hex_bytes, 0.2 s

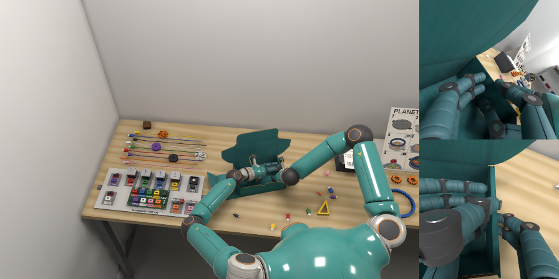R 285 1368 948, 2 81 59, 96 -18 21, 3, tips 0 -10 143, 12 12 144, -12 10 144. L 264 1333 973, 87 26 43, 48 -69 -54, 15, tips 0 18 146, 12 -14 146, -12 -15 146. Base. Camera 1406, -3 76 65, 100 3 0

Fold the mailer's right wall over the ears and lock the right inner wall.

8228087EB800800800FFF80073F84E80090D88080088D8347F97FD801800800800FFA8007EB7F5800800800800800800800800800
